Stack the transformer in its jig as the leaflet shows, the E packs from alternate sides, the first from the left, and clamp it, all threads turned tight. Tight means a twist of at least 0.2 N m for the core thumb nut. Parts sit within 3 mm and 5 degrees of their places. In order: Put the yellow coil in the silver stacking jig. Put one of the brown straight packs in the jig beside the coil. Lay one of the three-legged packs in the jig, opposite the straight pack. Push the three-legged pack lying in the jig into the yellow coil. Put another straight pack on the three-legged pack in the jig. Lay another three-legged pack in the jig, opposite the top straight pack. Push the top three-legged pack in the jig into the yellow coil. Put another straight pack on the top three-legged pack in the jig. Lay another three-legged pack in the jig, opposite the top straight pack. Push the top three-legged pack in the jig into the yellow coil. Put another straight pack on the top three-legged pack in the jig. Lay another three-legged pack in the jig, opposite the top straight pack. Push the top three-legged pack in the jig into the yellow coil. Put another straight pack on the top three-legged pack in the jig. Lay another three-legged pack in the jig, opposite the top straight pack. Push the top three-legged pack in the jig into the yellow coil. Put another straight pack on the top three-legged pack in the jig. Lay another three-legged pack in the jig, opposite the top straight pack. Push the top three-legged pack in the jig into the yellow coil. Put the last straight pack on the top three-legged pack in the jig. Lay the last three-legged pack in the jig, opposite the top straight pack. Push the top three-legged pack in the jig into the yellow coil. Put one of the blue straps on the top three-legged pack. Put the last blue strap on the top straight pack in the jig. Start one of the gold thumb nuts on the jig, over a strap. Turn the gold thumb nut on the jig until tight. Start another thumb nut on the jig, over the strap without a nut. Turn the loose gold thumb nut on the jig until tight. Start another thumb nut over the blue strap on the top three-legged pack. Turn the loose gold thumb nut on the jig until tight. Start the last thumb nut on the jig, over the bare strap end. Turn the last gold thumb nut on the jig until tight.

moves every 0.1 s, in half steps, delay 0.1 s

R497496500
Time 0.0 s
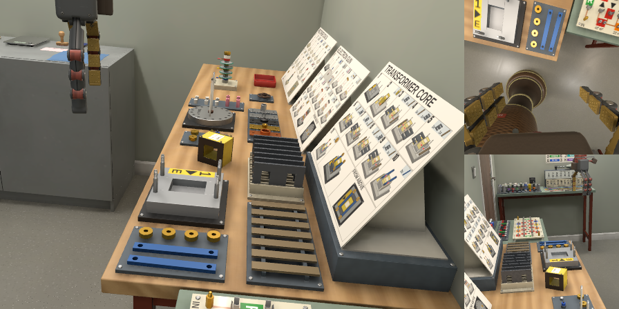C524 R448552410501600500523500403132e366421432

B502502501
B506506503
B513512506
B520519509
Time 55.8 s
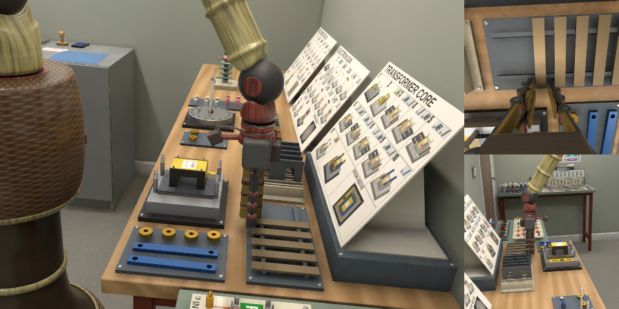C524 R521617438505600499496500400024e456467468

hold
R497496500
Re508500497
hold
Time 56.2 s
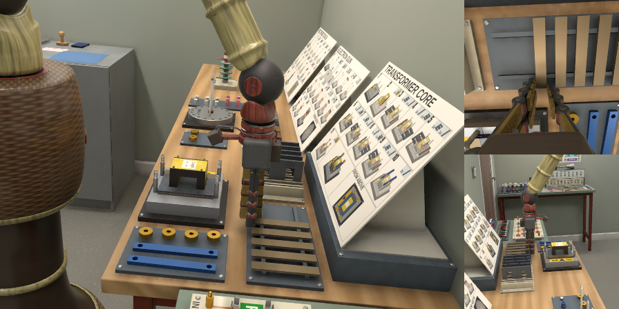C524 R521617439504600499496500400019e456467468

hold
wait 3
R496494502
hold
hold
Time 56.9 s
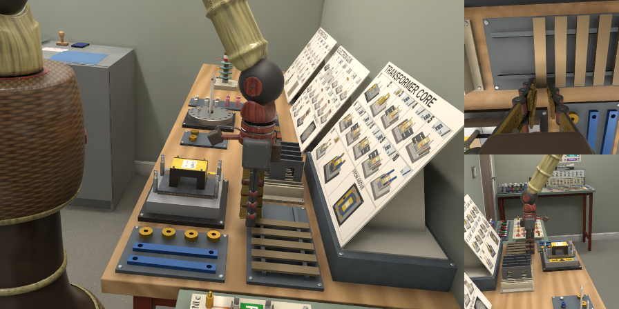C524 R521617439504600499496500400019e457467468

hold
R490468502
R479440506
R456422512
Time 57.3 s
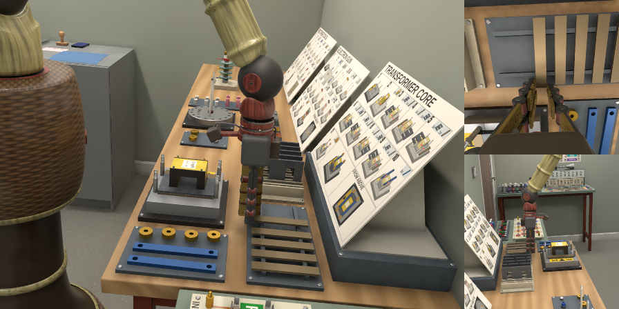C524 R520613439505600499496499400019e456465468

R429426518
R416432521
R414440521
R412448522
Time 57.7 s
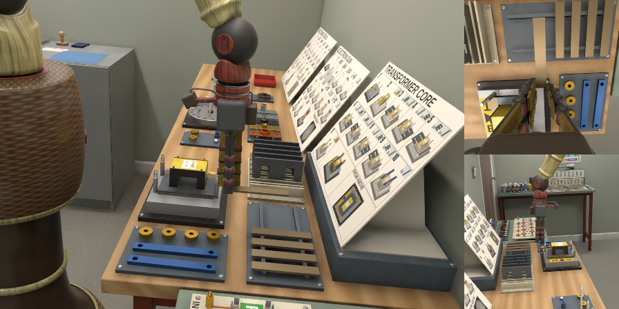C524 R506599442505600499496499400019e445450472

R408452524
R405458524
R401466526
R401482526
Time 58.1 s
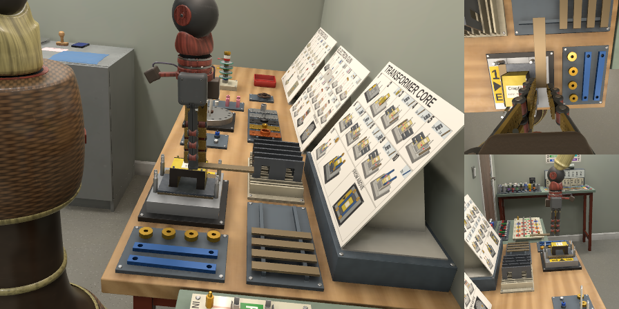C524 R488590447505600499496499400019e431437476

R407500523
R430524517
R460538510
R485528505
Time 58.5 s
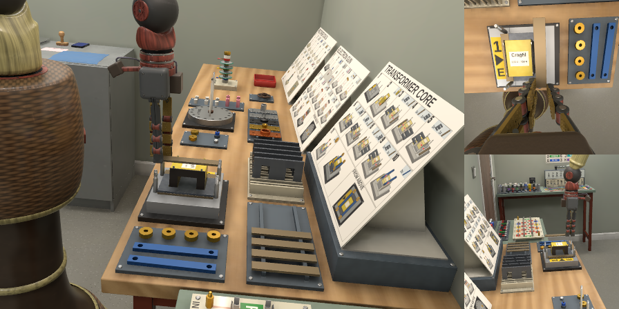C524 R471592452505600499496499400019e423432478

hold
hold
hold
R496496502
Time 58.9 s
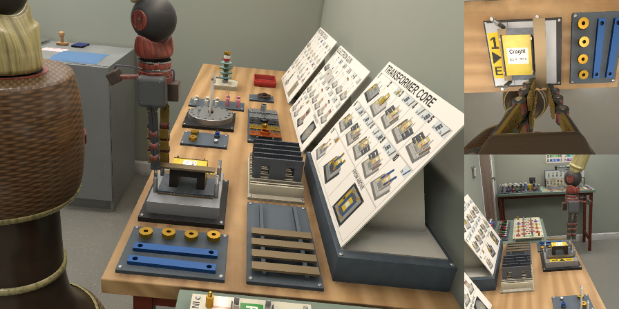C524 R470595452504600499496499400019e425434477

hold
hold
R498498499
R497498500
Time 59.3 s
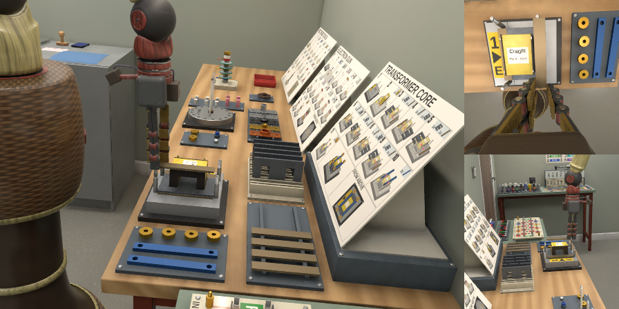C524 R470595452504600499496499400019e425434477

hold
hold
hold
R499516502
R499536502
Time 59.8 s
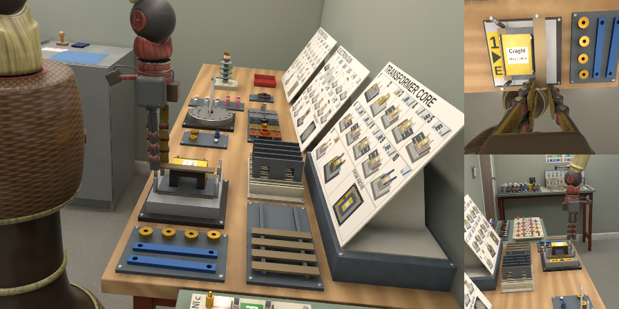C524 R470596452504600499496499400019e425434477

R499550502
R499550502
R497538503
R498522506498498499510
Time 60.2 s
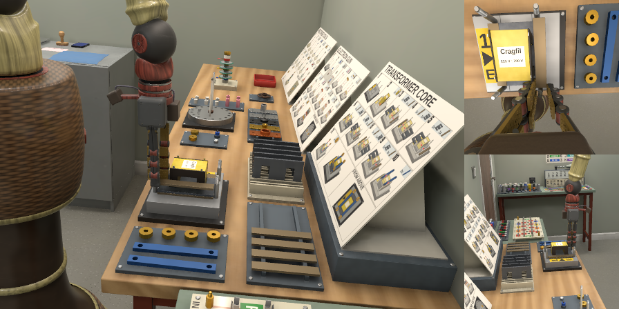C524 R470607452504600499496500400019e431440473

R499506504498498499507
hold
R497496500
hold
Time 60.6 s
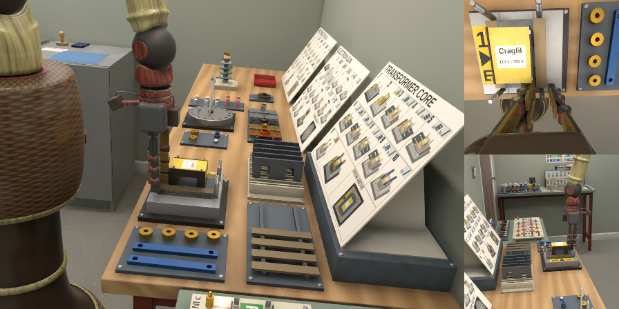C524 R471609453504600499497499400027e434442473

hold
hold
hold
R497458500
R502420501502502501540
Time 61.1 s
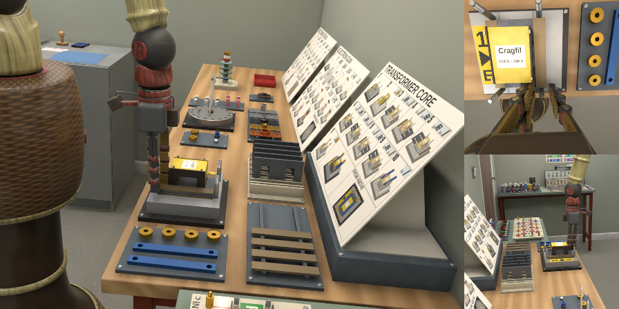C524 R470608453504600499497499400026e434442472

R516408503511512509540
R531426510521524521540
R561450512531534529540
R581472517535540533540
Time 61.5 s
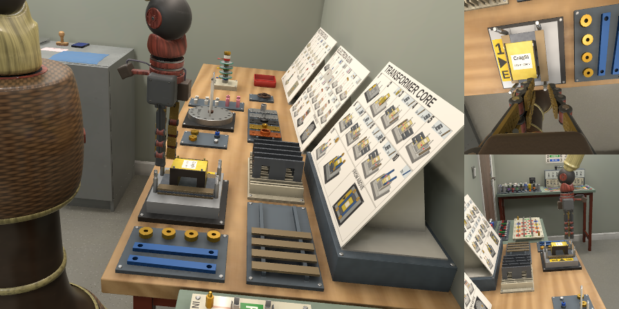C524 R475592454496600509485508401027e428435476

R587488519538542535540
R585494523538542535540
R583496526538544535540
R583498526539544534540
